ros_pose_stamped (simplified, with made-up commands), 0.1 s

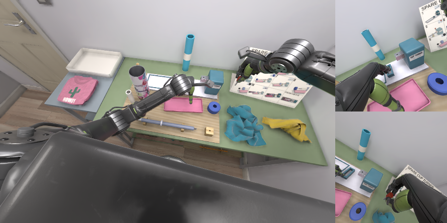R 534 -200 994, 1 5 -100, 100 -2 1, 7, tips 16 37 123, 24 59 124, 5 60 124, -10 43 56, -22 41 51. L 503 -9 870, 7 -25 -97, -99 -12 -4, 96, tips 15 12 123, 21 -106 124, 4 -106 125, -13 -107 122, -28 -104 102. Base. Head 14 62. Camera 86 14 1399, 46 12 -88, 25 -97 0
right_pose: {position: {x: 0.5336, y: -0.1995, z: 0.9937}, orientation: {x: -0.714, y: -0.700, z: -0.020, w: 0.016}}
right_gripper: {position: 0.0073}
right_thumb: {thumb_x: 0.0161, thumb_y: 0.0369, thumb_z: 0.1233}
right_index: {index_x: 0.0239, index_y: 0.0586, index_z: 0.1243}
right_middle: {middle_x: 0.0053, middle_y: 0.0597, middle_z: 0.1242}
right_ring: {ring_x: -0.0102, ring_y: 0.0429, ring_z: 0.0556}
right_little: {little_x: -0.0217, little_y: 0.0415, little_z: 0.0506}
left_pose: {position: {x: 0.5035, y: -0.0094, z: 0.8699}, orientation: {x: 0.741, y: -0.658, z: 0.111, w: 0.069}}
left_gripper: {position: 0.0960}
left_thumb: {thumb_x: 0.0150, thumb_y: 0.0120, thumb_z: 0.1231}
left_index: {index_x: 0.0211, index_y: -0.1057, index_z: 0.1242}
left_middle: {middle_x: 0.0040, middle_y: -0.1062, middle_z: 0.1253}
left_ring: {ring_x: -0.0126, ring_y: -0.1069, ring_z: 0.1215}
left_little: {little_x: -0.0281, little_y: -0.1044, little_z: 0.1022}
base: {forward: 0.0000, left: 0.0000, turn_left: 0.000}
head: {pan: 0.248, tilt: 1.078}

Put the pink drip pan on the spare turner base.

right_pose: {position: {x: 0.5336, y: -0.1998, z: 0.9936}, orientation: {x: -0.714, y: -0.700, z: -0.019, w: 0.016}}
right_gripper: {position: 0.0000}
right_thumb: {thumb_x: 0.0169, thumb_y: 0.0520, thumb_z: 0.1179}
right_index: {index_x: 0.0220, index_y: 0.0507, index_z: 0.1213}
right_middle: {middle_x: 0.0053, middle_y: 0.0491, middle_z: 0.1192}
right_ring: {ring_x: -0.0104, ring_y: 0.0432, ring_z: 0.0552}
right_little: {little_x: -0.0213, little_y: 0.0414, little_z: 0.0507}
left_pose: {position: {x: 0.4902, y: -0.0381, z: 0.8428}, orientation: {x: 0.764, y: -0.641, z: 0.065, w: 0.038}}
base: {forward: 0.0001, left: 0.0000, turn_left: 0.000}
head: {pan: 0.248, tilt: 1.076}
